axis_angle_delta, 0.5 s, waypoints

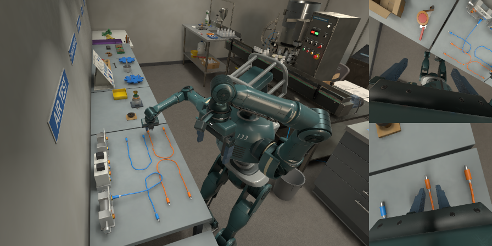R 243 -601 47, -14 -41 -90, -95 30 0, 28. L 392 140 501, 0 0 -100, 0 -100 0, 110. Base. Camera 777 482 952, -50 -64 -58, -81 59 5

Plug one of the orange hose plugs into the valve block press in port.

right position: 0.2 -1.7 -3.3; rotation: 0.00 -0.05 1.00 0.7
left position: 0.0 0.0 0.0
base: 0.0 0.0 0.0
